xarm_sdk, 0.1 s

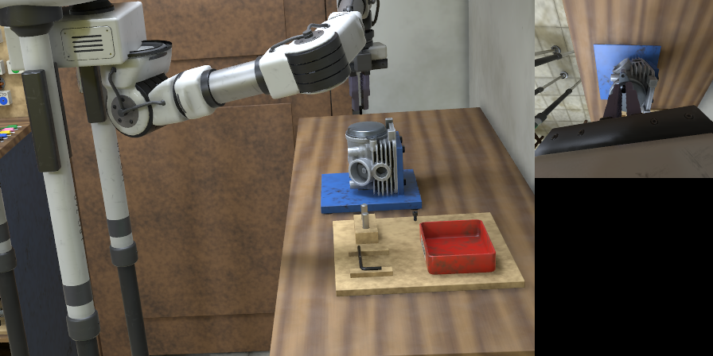R 640 232 188, 0 0 -100, 97 26 0, 9. Base. Camera 628 -1573 657, -10 94 -32, 99 8 -8
arm.set_servo_cartesian([639.6, 232.4, 187.6, 180.0, 0.1, 105.1])
arm.set_gripper_position(69)
base.move(0.0, 0.0, 0.0)

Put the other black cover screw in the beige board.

arm.set_servo_cartesian([648.6, 188.5, 197.2, 179.9, 0.4, 104.5])
arm.set_gripper_position(55)
